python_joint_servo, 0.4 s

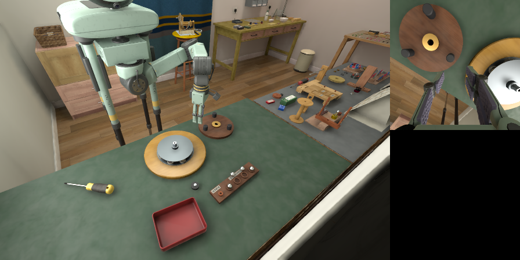R joints -95 104 72 124 68 97 -68, 545 187 104, 0 0 -100, 58 -81 -1, 47. Torso joints 600. Base. Camera 1083 -218 619, -61 43 -67, 56 83 2
arm.servo_j([-1.664, 1.820, 1.259, 2.164, 1.190, 1.686, -1.180])
arm.gripper.move(0.047)
torso.move(0.600)
base.move(0.000, 0.000, 0.000)

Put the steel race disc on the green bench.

arm.servo_j([-1.421, 1.856, 1.266, 2.188, 1.162, 1.640, -1.188])
